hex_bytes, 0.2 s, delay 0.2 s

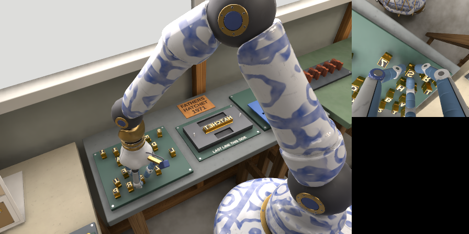R -145 638 413, -4 100 -3, -86 -5 -50, 22, tips 0 -19 147, 16 9 147, -17 10 147. Base. Camera 665, -4 69 72, 100 6 0

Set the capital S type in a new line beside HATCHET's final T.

800800800800800800FB88007EA7FE80A80A7F97F280C7FB800800800
